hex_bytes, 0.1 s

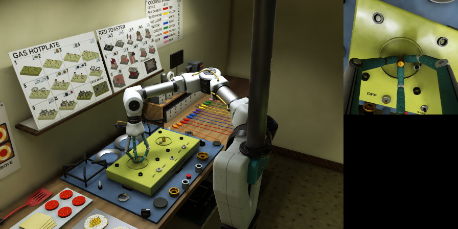R -167 827 1210, 0 100 0, 68 0 73, 13, tips 0 -13 199, 12 6 199, -11 6 199. Base. Camera 914, 0 44 90, 100 1 0

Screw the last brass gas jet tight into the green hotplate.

7FA8038008037F9A97FF680080080080F80F80C7EF80B80B800800800
